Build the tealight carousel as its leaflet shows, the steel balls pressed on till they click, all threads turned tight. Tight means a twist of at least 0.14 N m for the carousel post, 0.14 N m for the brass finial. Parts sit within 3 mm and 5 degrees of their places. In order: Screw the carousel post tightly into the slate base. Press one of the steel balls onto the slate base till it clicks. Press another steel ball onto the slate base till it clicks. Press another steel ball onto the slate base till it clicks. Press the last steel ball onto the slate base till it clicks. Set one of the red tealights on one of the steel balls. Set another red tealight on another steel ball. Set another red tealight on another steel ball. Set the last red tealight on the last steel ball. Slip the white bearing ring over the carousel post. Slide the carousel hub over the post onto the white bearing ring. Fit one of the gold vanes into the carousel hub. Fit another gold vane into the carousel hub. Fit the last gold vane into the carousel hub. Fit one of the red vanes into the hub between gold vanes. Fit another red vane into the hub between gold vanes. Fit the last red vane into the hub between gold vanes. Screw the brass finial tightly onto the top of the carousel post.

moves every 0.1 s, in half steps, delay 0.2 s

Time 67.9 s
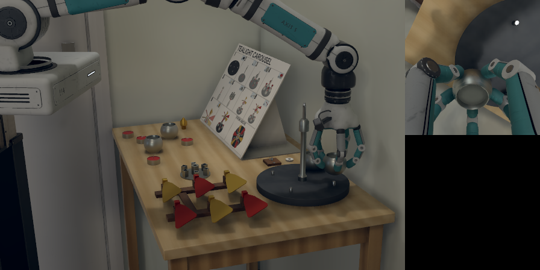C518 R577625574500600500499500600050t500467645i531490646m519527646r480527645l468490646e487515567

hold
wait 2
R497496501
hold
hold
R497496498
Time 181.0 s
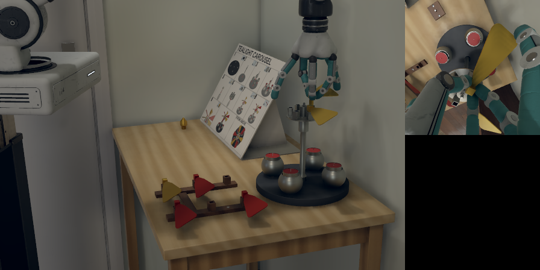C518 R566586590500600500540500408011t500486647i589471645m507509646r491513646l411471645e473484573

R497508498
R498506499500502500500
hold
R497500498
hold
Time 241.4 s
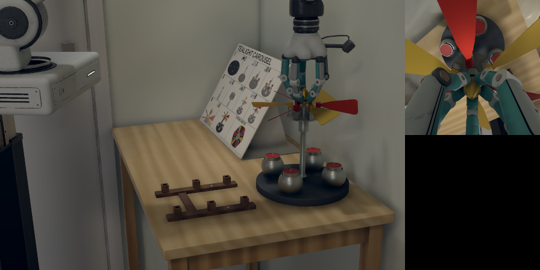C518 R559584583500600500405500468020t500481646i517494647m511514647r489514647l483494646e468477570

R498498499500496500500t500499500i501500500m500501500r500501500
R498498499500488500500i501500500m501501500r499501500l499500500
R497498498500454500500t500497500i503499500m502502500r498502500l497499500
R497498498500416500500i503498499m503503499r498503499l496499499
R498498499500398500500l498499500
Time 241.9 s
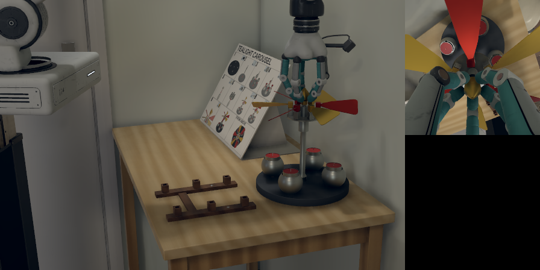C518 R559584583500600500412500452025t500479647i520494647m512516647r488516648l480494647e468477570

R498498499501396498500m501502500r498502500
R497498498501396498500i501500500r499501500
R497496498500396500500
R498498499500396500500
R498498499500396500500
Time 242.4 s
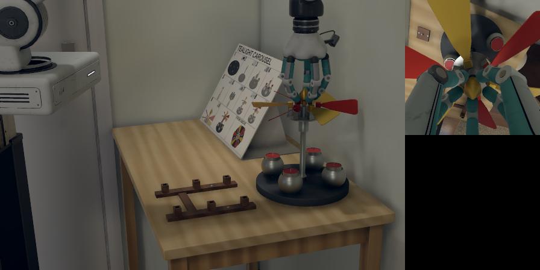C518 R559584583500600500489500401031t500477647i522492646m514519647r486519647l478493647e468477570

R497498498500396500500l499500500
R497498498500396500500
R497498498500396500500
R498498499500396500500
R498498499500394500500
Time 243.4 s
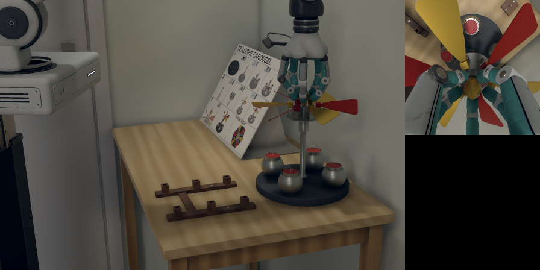C518 R559584583500600500596500528031t500477647i522493646m514519647r486519647l477493647e468477570

R498498499500396500500
R497498498500396500500
R497498498500396500500
R498498499500396500500
R498498499500396500500
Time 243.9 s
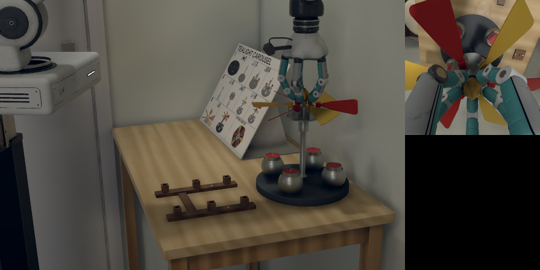C518 R559584583500600500531500595031t500477647i522493646m514519647r486519647l477493647e468477570

R497498498500396500500
R497496498501396498500
R497496498501394498500
R498498499500394500500
R498498499500396500500
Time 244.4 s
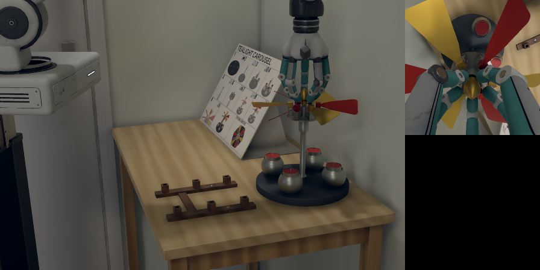C518 R559584583500600500438500578031t500477647i522493646m514519647r486519647l477493647e468477570

R498498499500396500500
R497498498500404500500
R497498498501440498500
R497498498501478498500
hold
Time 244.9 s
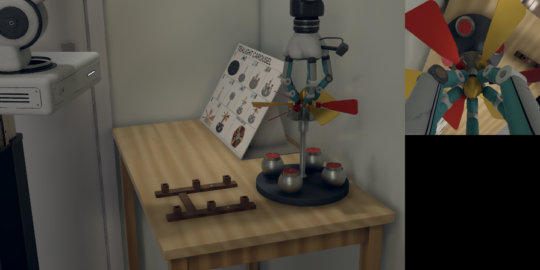C518 R559584584500600500400500506031t500477647i522493646m514519647r486519647l477493647e468477570

hold
R498498499500502500500t500502500i499501500m499499500r501498500l502501500
R498498499500504500500t500505500i496502500m497496500r503496500l505502500
R497498498500506500500t500505500r503496500
Rt500505500i495501500m497496500r504496500l505502500
R497496498500504500500t500501500i495501500m497496500r504495500l505502500
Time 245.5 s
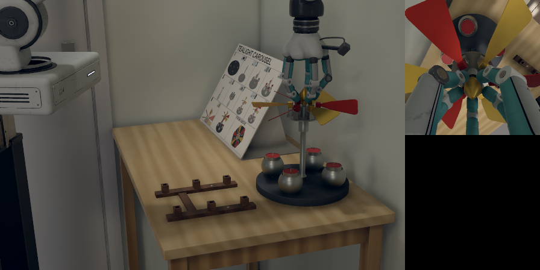C518 R559584584500600500400500505028t500479647i521493646m513518647r487518647l479493647e468477570

R497498498500506500500i499500500m498498500r501499500l501500500
R498498499500512500500t500506497i495502497m496495497r504495496l506502496
R498498499500522500500t500510495i489504494m493491494r507490493l512503493
R498498499500554500500t500513493i485505491m491488491r509487491l516504491
R497496498500586500500t500512494l515504492
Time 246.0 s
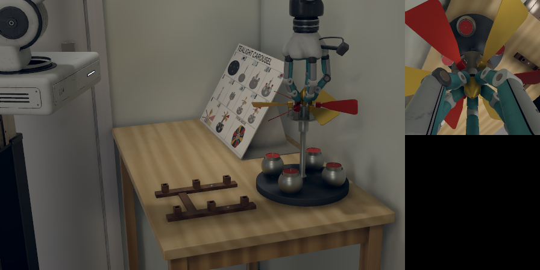C518 R559584583500600500401500514021t500481647i518494647m511515647r490515647l482495647e468477570

R497496498500602500500
R497496498500606500500i487505492
R497496498500606500500r508487492l514503492
R497496498500606500500
R497496498500604500500
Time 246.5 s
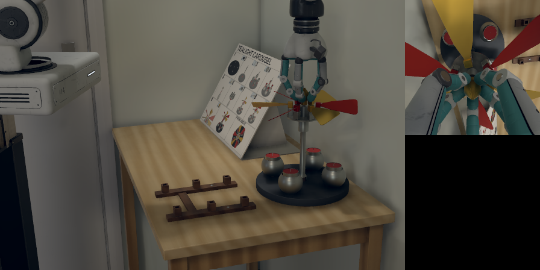C518 R559584583500600500444500583019t500482647i517494646m511514646r490514647l483495646e468477570

R497496498500604500500
R497496498500606500500
R497496498500606500500
R497496498500606500500
R497496498500606500500
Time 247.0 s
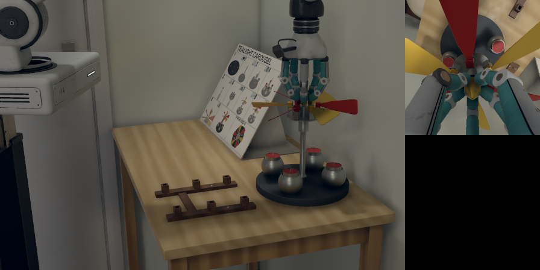C518 R559584583500600500538500592019t500482647i517494646m510514646r490514647l483495646e468477570

R497496498500606500500
R497496498500604500500
R497496498500604500500
R497496498501606498500
R497496498501606498500
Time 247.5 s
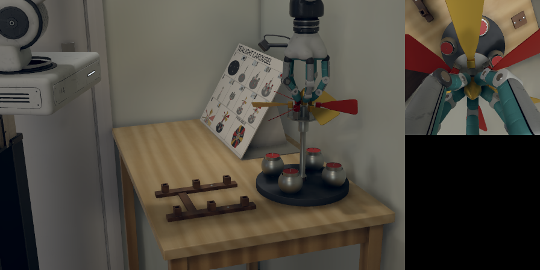C518 R559584583500600500598500519019t500482647i517495646m511514646r490514647l483495646e468477570

R497496498500606500500
R498496499500606500500
R498496499501606498500
R497496498501604498500
R497496498500604500500i487505493r507486492l514502493
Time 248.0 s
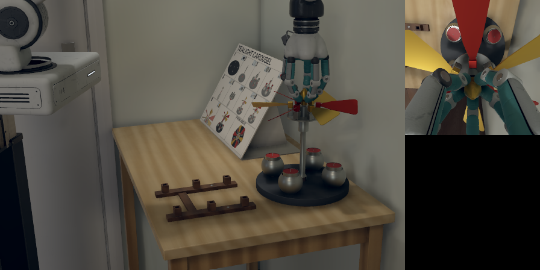C518 R559584583500600499576500436019t500482647i517494646m511514646r490514647l483495646e468477571

R498496499500606500500
R498496499501606498500
R497496498501606498500
R497496498500606500500
R498496499500606500500
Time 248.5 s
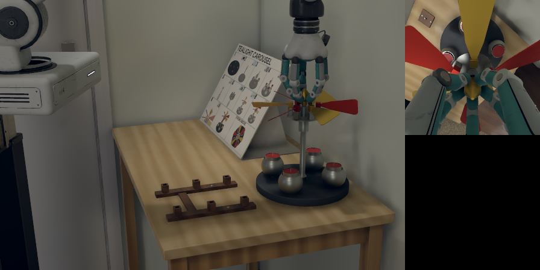C518 R559584583500600500488500401019t500482647i517495646m511514646r490514647l483495646e468477570

R498496499500604500500
R497496498501604498500
R497496498500578500500
R497496498500536500500
hold
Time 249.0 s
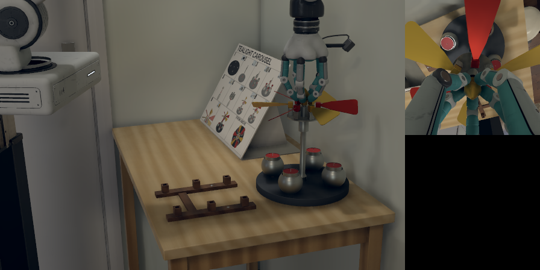C518 R559584583500600500411500455019t500482647i517494646m510514646r490514647l483495646e468477570

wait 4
R497494498
hold
hold
Rt500508496i491504495m494492495r505491494l510502495
R497494498500496500500t500502499i497501499m498497499r502497499l503501499
Rt500499500i501500500m500501500r500501500l499500500
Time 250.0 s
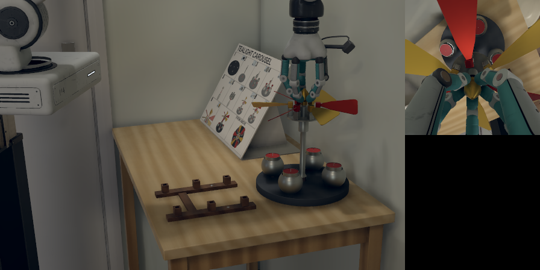C518 R559584583500600500405500469019t500482647i517494646m510514646r490514647l483494647e468477570

R497494498500496500500
R497496498500496500500t500500499i501500499m501501499r500501499
R497496498500488500500t500500499r499501499l500500499
R497498498500454500500t500497500i503499500m502502500r498503500l497499500
R497498498500416500500t500496500i503499500m502503500r498503500l496499499
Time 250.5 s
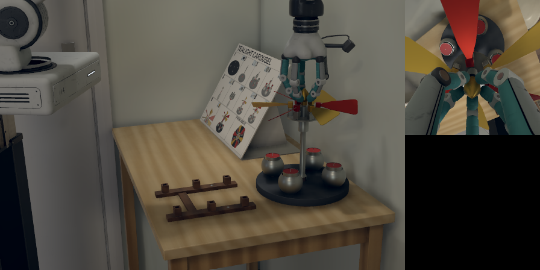C518 R559584583500600500406500466023t500480647i519494647m511516647r489515647l481494647e468477570

R497498498500398500500
R498498499500396500500r499502500
R498498499500396500500t500500499l499500500
R497498498500396500500
R497498498500396500500t500501500
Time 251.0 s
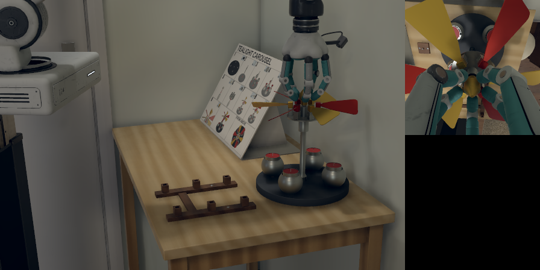C518 R559584583500600500461500408031t500476647i522493646m513519646r486519647l477493646e468477570

R498498499500396500500
R498498499500396500500
R497498498500396500500
R497498498500394500500
R497498498500394500500
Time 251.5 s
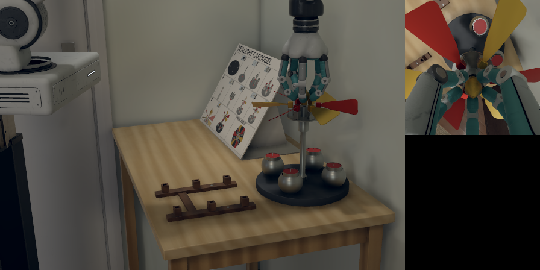C518 R559584583500600499554499416031t500477647i522493646m513519646r486519647l477493646e468477570

R498498499500396500500
R498496499500396500500
R498498499500396500500
R497498498500396500500
R497498498500396500500
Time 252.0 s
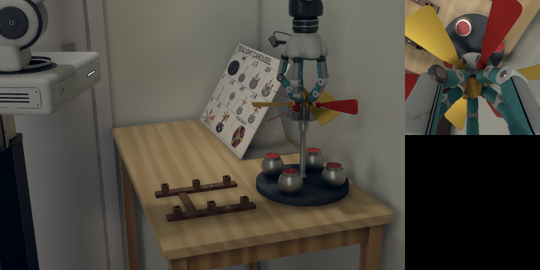C518 R559584583501600500600499499031t500477647i522493646m513519646r486519647l477493646e468476570

R497496498500396500500
R498498499500396500500
R498498499500396500500
R497498498500396500500
R497498498500396500500
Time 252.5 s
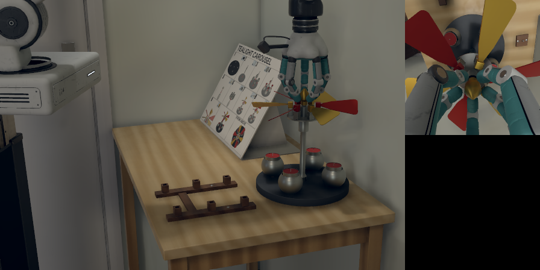C518 R559584583500600500557500582031t500477647i522493646m513519646r486519647l477493646e468477570

R497498498500396500500
R498498499498396499500
R498496499498394499500
R498496499500394500500
R497498498500396500500
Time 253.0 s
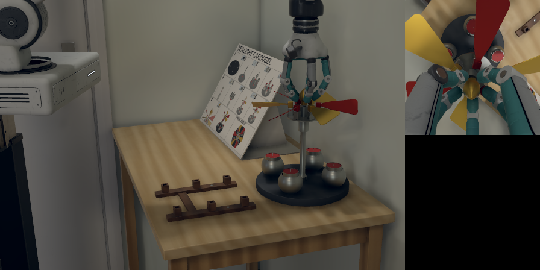C518 R559584583500600500463500593031t500477647i522493646m513519646r486519647l477493646e468477570

R497498498500396500500
R498498499500396500500
R498498499500404500500
R497498498500440500500
R497496498500478500500
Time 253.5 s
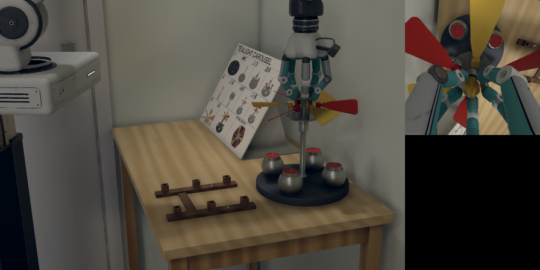C518 R559584583500600500405500531031t500477647i522493646m513519646r486519647l477493646e468477570

hold
hold
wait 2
R498500499
hold
hold
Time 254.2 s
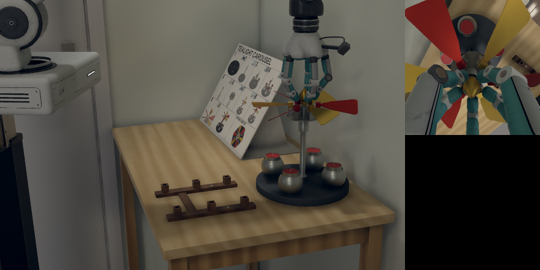C518 R559584583500600500400500504031t500477647i522493646m513519646r486519647l477493646e468477570

hold
Rt500504500i497500501m499498501r502497500l502501501
R497498498501504498500t500505500i496501501m498497501r503496500l504501501
Rt500506500i495501500m497496500r503496500l505501500
R497498498500504500500i494502500m497495500r503495500l506502500
R497498498500506500500t500500499i494502499m496495499r503495499l506502499
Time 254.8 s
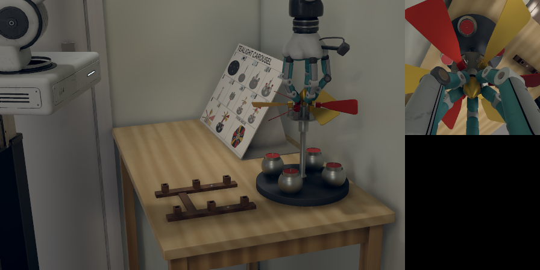C518 R559584583501600500400501506024t500480647i519494647m512516647r488516647l480494647e468477570

R497498498500506500500t500502499i498501499m499499499r501498499l502501499
R497498498500510500500t500507497i493502496m496495496r504494496l507502496
R498498499500522500500t500512495i489504493m493491493r507490493l512504493
R498498499500554500500t500513494i485506491m491488492r509487491l516505491
R497498498500586500500
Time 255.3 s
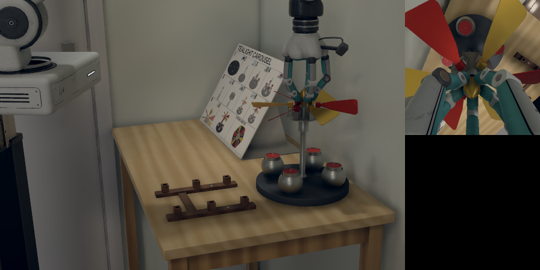C518 R559584583500600500401500517020t500482647i517494647m510514646r490515647l482494647e468477570

R497496498500602500500i486505492l515503492
R497496498500606500500
R497498498501606498500
R497496498501606498500
R497496498502606501500
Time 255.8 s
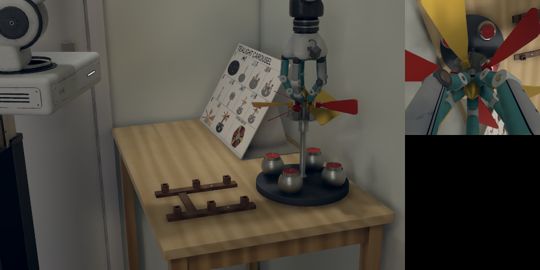C518 R559584583500600500452500588019t500482647i517495647m510514646r490515647l482495647e468477570

R497498498502606501500
R497496498500604500500
R497496498500604500500
R497498498500606500500
R497496498500606500500
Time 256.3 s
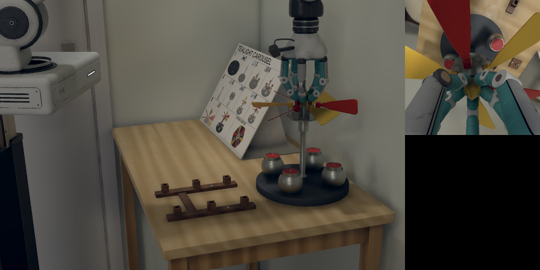C518 R559584583500600500547500588019t500482647i517495647m510514646r490515647l482495647e468477570

R497496498500606500500
R497496498500606500500
R497496498500604500500
R497496498501604498500
R497496498501606498500
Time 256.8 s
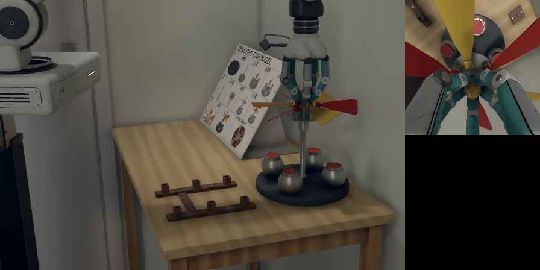C518 R559584583500600500600500509019t500482647i517495647m510514646r490515647l483495647e468477571

R497496498500606500500
R497496498502606501500
R497496498500606500500
R497496498500606500500
R497496498500604500500
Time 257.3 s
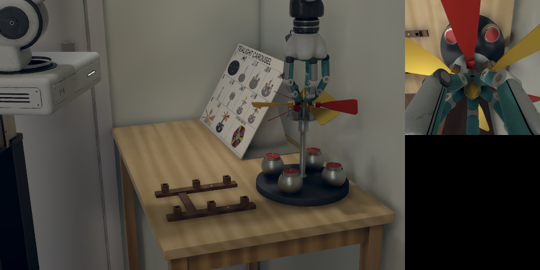C518 R559584583500600500562500422019t500482647i517495647m510514646r490515647l483495647e468477570

R497496498501604498500
R497496498501606498500
R497496498500606500500
R497496498500606500500
R496496499500606500500
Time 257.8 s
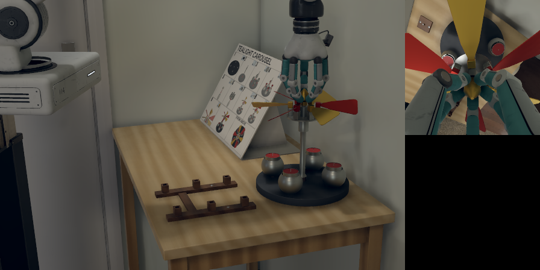C518 R559584583500600500469500405019t500482647i517495647m510514646r490515647l483495647e468477570

R496496499500604500500
R496496499500604500500
R497496498500578500500
R497496498500536500500r507486492l515502492
hold
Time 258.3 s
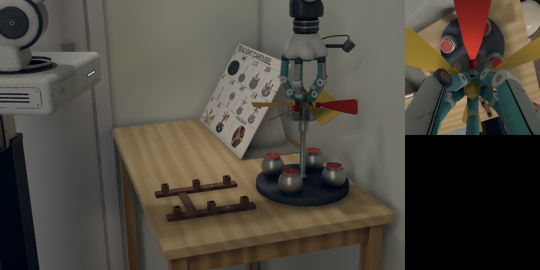C518 R559584583500600500406500466019t500482647i517495647m510514646r490515647l483495647e468477570

hold
R496496499500498500500t500508496i490503495m494492495r506491495l511502495
R496496499500496500500t500502499i497501499m498498499r502497499l503501499
R497496498500494500500t500499500i501500500m501500500r500501500l499500500
Rm501501500r500501500
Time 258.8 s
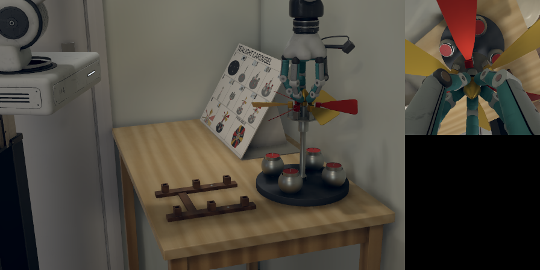C518 R559584583500600500405500468020t500481647i517494647m510514647r489515647l482494647e468477570

R498498499500496500500r500501499
R498498499500488500500t500500499i501500499m501501499r500501499l499500499
R497498498500454500500t500497499i503499499m502503499r498503499l497499499
R497498498500416500500t500495499i505498499m503504500r497504500l495499499
R498498499500398500500t500495499i503498500m502503500r498503500l497499500
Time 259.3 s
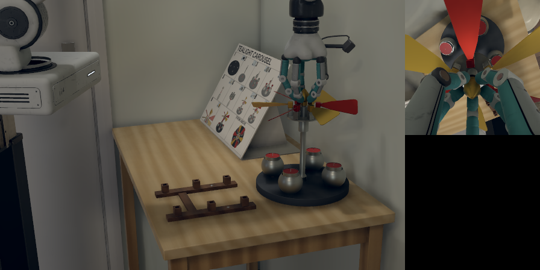C518 R559584583500600500412500453025t500479647i519494646m512516646r488516646l480493646e468477570

R498498499500396500500t500498500
R498498499500396500500t500501500
R497496498500396500500
R497496498500396500500
R497498498500396500500i500501500
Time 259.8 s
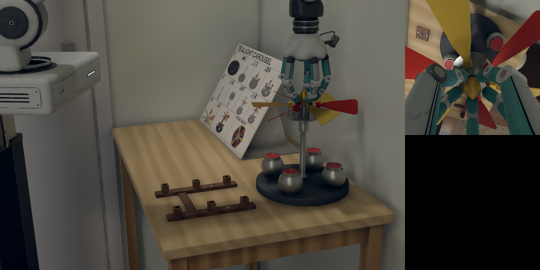C518 R559584583500600499489500401031t500476646i523492646m514519646r486519646l477492646e468477571

R498498499502396501500
R498498499502396501500
R497498498500396500500
R497498498500394500500
R498498499500394500500
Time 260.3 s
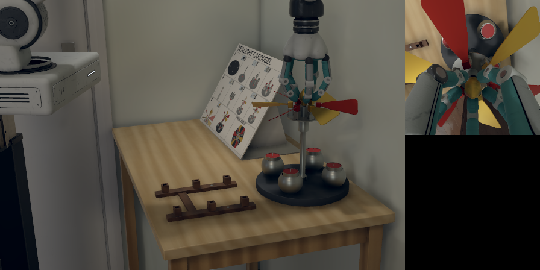C518 R559584583500600500570500428031t500477646i523493646m514519646r486519646l477492646e468477570

R498498499500396500500
R498498499500396500500
R497496498500396500500
R497498498500396500500
R497498498500396500500
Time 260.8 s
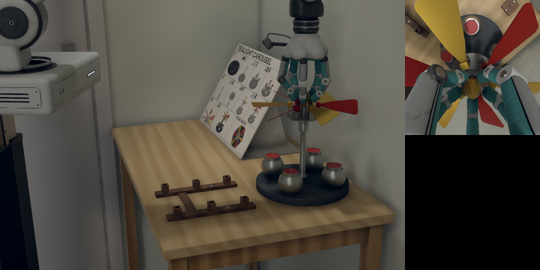C518 R559584583500600500596500528031t500477646i523493646m514519646r486519646l477492646e468477570

R498498499500396500500
R498496499500396500500
R497498498500396500500
R497498498500396500500
R497498498501396498500
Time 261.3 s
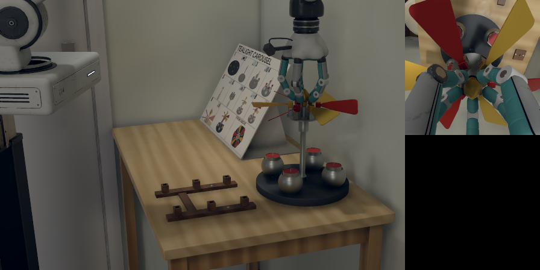C518 R559584583500600500531500595031t500477646i523493646m514519646r486519646l477492646e468477570

R498498499501394498500
R498496499500394500500
R498498499500396500500
R497498498500396500500
R497498498498396499500
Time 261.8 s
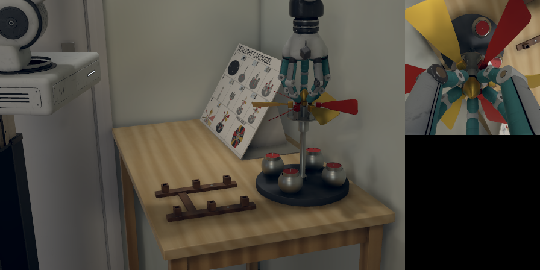C518 R559584584500600500438500578031t500477646i523493646m514519646r486519646l477492646e468477570

R497496498498396499500
R498498499500404500500
R498498499500440500500
R497498498500478500500
hold
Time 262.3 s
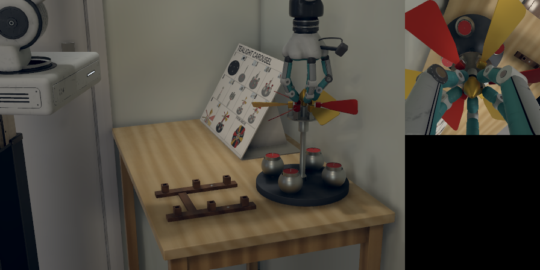C518 R559584583500600499400500506031t500477646i523493646m514519646r486519646l477492646e468477571

hold
R498498499501502498500t500501500i499500500m500499500r500499500l501501500
R498498499501504498500t500504500i496501500m498497500r502496500l504502500
R497498498500506500500t500504500
Rt500505500i495501500m498497500r503496500l505501500
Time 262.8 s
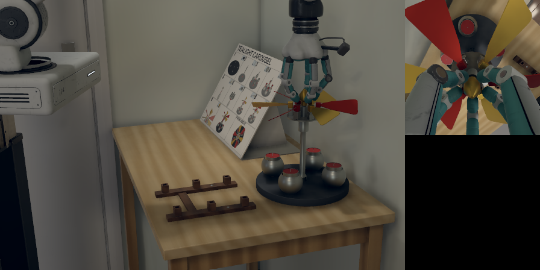C518 R559584583501600500400501505030t500477646i522493646m514519646r486519646l477493646e468477570

R498498499500504500500t500499500i495501500m498497500r503496500l505501500
R498498499500506500500t500499500i495501500m498497500l505501500
R497498498500512500500i500500499m497497501r500500499l500500499
R497498498500522500500t500503499i496501498m499498499r502497498l504501498
R498500499502554501500t500507497i491504495m495494496r505493496l510503495
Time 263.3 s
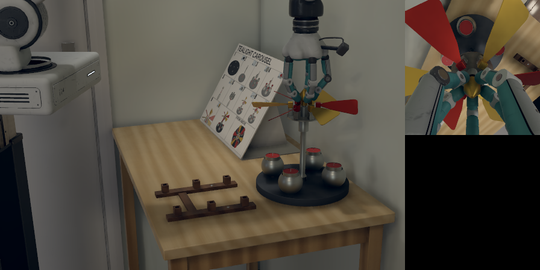C518 R559584583500600500401500512023t500479647i518494648m511515647r489515647l482494648e468477571

R498498499503586499500t500510495i485505492m492490492r508488493l515504492
R497498498501602498500t500510495i484506491m491489492r509487492l516504491
R497498498500606500500
R497496498500606500500m492490493
R498496496500606500500
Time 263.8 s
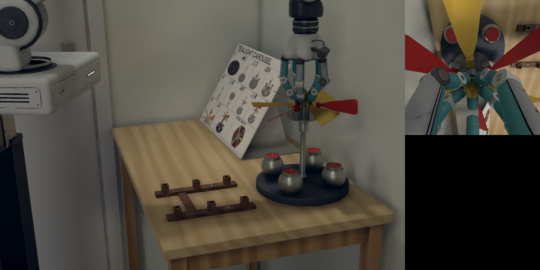C518 R559584584500600500436500577019t500481646i517494646m510514646r490514646l482495646e468477570

R498496496500604500500r508488492
R497496498500604500500
R497496498500606500500
R497496498502606501500
R497498498502606501500
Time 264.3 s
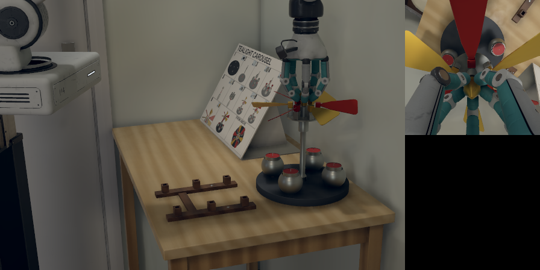C518 R559584584501600500529500596019t500481646i517494646m510514646r490514646l482496646e468477570

R497498498500606500500l516502492
R495496497500606500500
R495496497500604500500
R497498498500604500500
R497498498500606500500
